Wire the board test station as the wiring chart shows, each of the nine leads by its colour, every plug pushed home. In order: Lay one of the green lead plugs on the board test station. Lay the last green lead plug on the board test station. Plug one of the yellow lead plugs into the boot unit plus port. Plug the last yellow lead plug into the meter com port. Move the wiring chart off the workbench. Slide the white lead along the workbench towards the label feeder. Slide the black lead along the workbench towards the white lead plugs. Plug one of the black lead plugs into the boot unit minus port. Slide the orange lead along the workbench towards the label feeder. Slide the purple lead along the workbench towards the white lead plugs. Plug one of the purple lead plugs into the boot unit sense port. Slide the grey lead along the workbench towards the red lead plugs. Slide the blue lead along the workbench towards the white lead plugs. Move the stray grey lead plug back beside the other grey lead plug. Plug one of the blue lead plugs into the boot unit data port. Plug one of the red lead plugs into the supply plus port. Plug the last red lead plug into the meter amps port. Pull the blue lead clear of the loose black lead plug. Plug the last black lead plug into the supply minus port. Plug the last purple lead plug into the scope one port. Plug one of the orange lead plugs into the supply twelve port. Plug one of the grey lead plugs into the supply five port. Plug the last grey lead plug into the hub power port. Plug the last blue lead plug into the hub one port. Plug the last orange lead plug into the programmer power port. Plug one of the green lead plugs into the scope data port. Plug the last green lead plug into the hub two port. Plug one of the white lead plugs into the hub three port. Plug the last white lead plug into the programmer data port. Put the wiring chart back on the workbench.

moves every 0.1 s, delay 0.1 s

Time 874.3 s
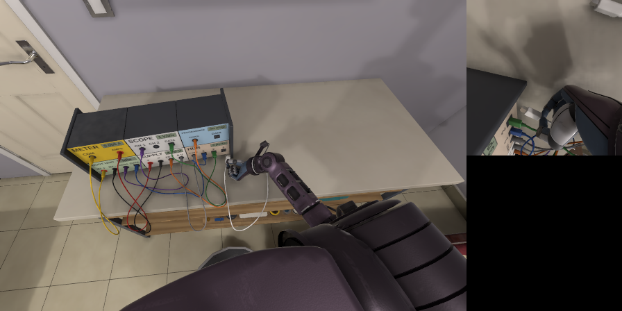C557 R492657342405507531503599486000t513531591i516543591m506538552r492535547l482535543e561620270 E479558

R499501503496481506500
R498500503497481506500
R497500503497482506500e491490530
R498500501498489504500
R499500500499495502500
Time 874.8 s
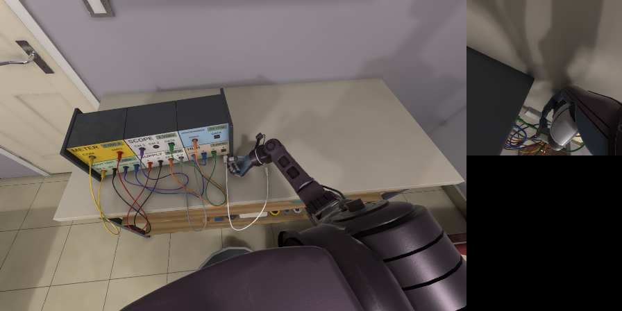C557 R492658342400497500497598480000t513532591i516543591m506538552r492535547l482535543e558616284 E479558

hold
hold
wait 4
R500500499
hold
hold
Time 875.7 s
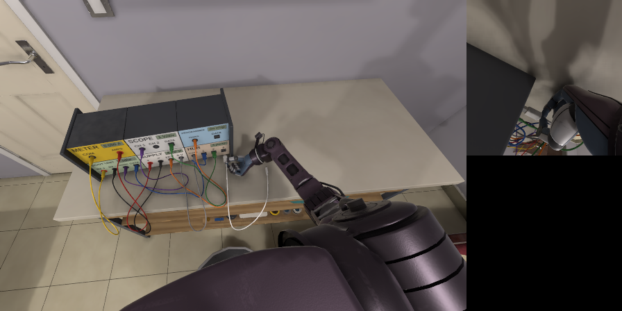C557 R492658342400496498497598479000t513532591i516543591m506538552r492535547l482535543e558615286 E479558

hold
R497499503
R496498507e499495510
R495498509e499493513
R497499509e500494512
R498500505
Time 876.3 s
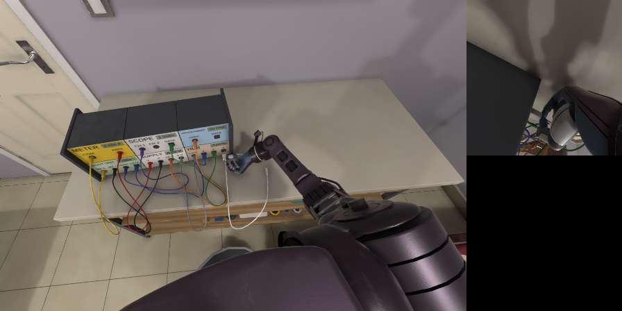C557 R491657345400496498497598479000t513532591i516543591m506538552r492535547l482535543e557614289 E479558

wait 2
R499499499
R499498500
hold
R500498501
R499499501
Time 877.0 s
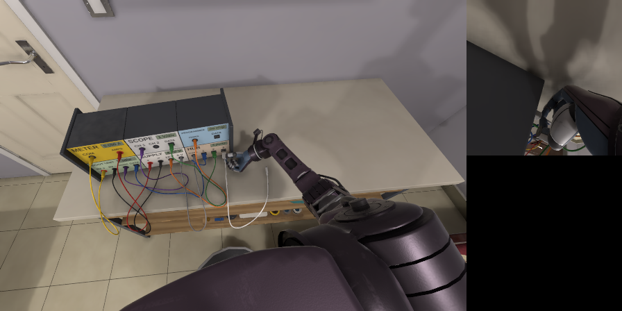C557 R490657346400496498497598479000t513532591i516543591m506538552r492535547l482535543e557613290 E479558

R499499502
R498499502
R498499503
hold
R499500502e502497504
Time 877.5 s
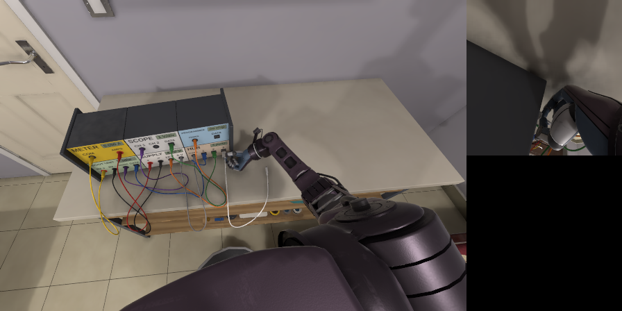C557 R490657347400496498497598479000t513532590i516543591m506538552r492535547l482535543e556613292 E479558

Re502497503
hold
R499500500
hold
hold
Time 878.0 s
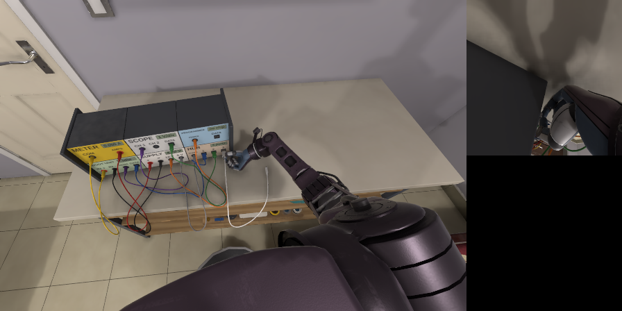C557 R490657348400496498497598479000t513532590i516543591m506538552r492535547l482535543e557612293 E479558

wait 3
R500499500
R501499501500501500500
R501500502500502500500
R501500503500503500500
R500500503500504500500
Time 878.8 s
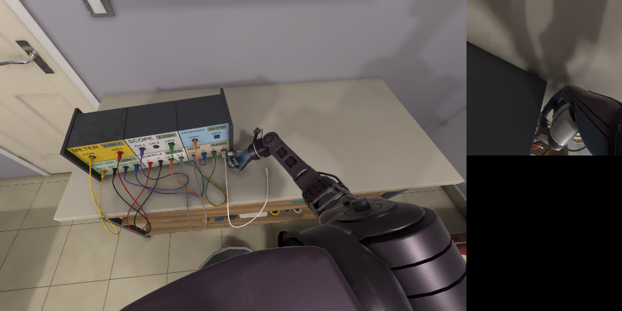C557 R490657348400496500496598479000t513532590i516543591m506538552r492535547l482535543e557612292 E479558

R500500504501504500500
R499499504501504499500
R499499504
R500499504500502500500
hold
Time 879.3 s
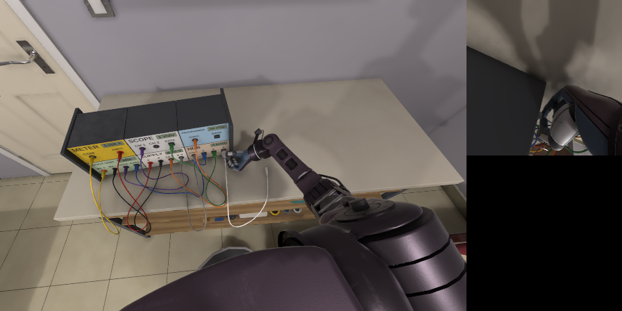C557 R490657349400497505496598480000t512532590i516543592m506538552r492535547l482535543e558613291 E479558

hold
R500500504500497500500
R500499505500495500500
R499499504501493500500
R499499504501494500500
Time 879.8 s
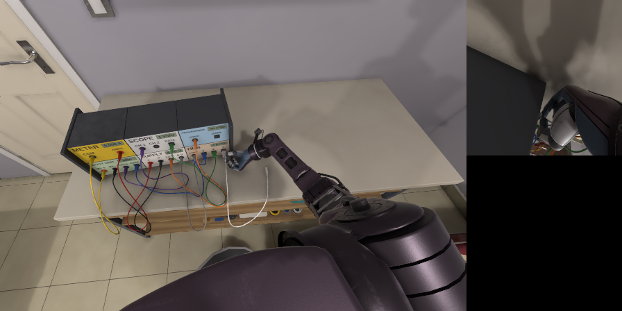C557 R490657349400497500497598479000t512532590i516543592m506538552r492535547l482535543e557612293 E479558

hold
hold
hold
R499499504
R498499505
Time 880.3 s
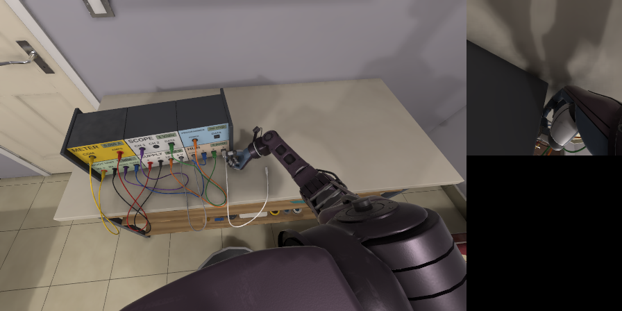C557 R490657349400497496498598479000t512532590i516543592m506538552r492535547l482535543e556611294 E479558

R498499506
R498499507
R498499508
R497499508
R497499508
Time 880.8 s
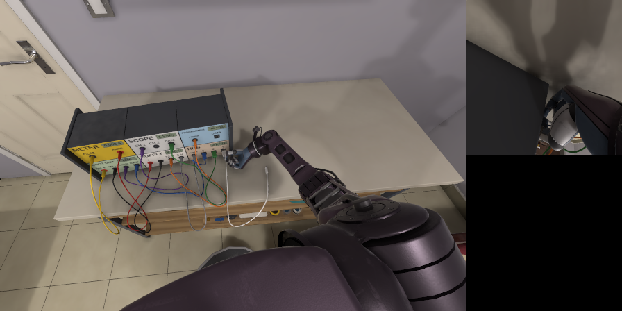C557 R490657350400497496498598479000t512532590i516543592m506538552r492535547l482535543e554611296 E479558

hold
R498498505
hold
hold
R498498502r499501499
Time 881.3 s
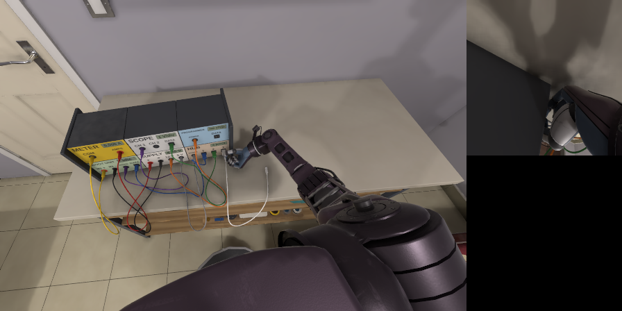C557 R490657350400497496498598479000t512532590i516543592m506538552r492535547l482535543e554611296 E479558

R499497500t504514492i502488491m500499502r500500501l500500501e506498501
Rt503502498i500501497m500498506r500499503l500499503e505498501
Rt502494501i498510500m500500507r500499505l501498506
Rt502492501i498511500m500500508r500499504l500499504
Rt501492501i498510501m500500504
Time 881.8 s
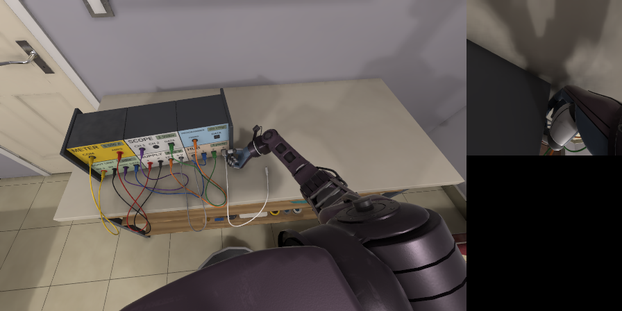C557 R490657350400497496497598480000t514530590i515549591m506537558r492535551l482533547e556611295 E479558

Rt501496500i500504501m500500503r500500502l500500501
R503500498i500501500l501499502
R509499497t500501499r500500502
R513498496t500501500r500500502l500500502e516496498
R514496495e518495499
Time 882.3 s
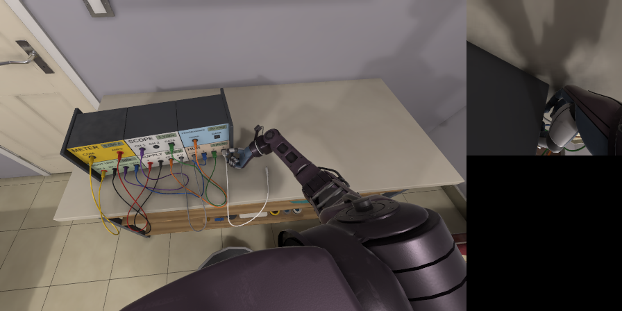C557 R493656349400497496497598480008t515525590i515554591m506537562r492534554l482532550e559610295 E479558

R523494493
R536489491e533490491
R544485491i500499500e539484492
R544484495e535482495
R540485498e530480499
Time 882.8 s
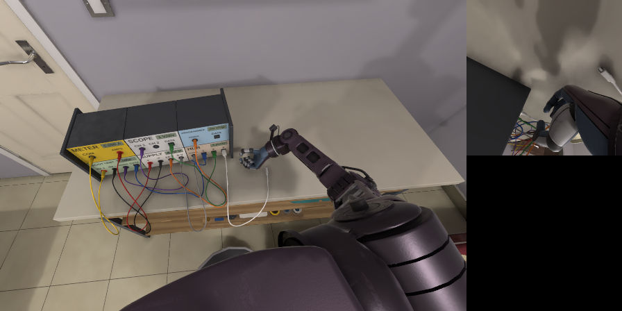C557 R507652346400497496498598480008t515525591i515554591m506537562r492534555l482533550e571606292 E479558

R538486500e526480500
R538486500e524478501
R538486500e521479501
R530489500e516482502
R516494500e508491502
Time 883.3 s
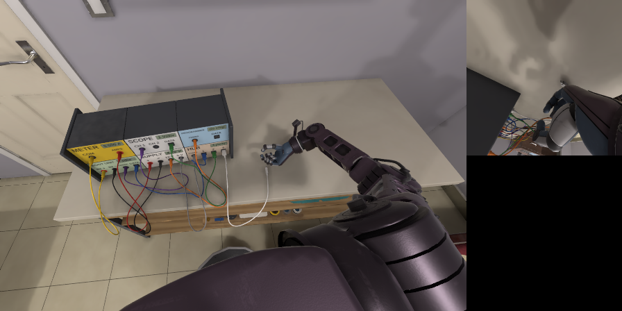C557 R528644346400497496498598480008t515525591i515554591m506537562r492534555l482533550e585594291 E479558

hold
hold
hold
hold
R499496499e499497500
R499489499e499490500
